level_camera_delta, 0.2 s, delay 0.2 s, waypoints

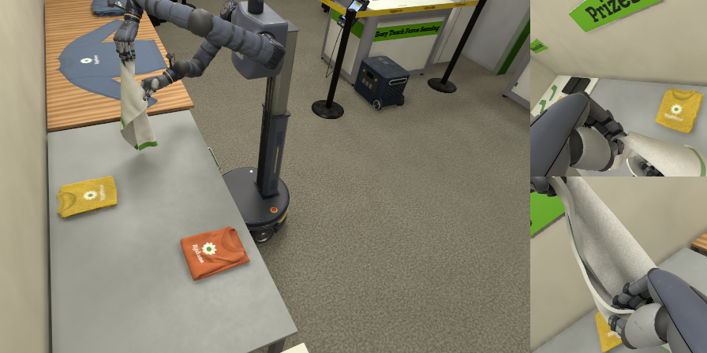R -446 852 1316, -19 41 -89, -97 5 23, 0, tips 16 45 122, 22 58 125, 4 59 125, -12 54 122, -27 56 109. L -503 684 1344, -2 100 -9, 25 9 96, 0, tips 10 -48 121, 18 -54 125, 2 -57 126, -12 -49 122, -27 -51 109. Base. Camera 2026, 6 69 72, 100 -8 0

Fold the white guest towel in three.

R500500500t503523488i498484494m500491496r500499500l499500500 L501499500500500500500t509476487i501517493m503512494r500499500l499499500 B500500501
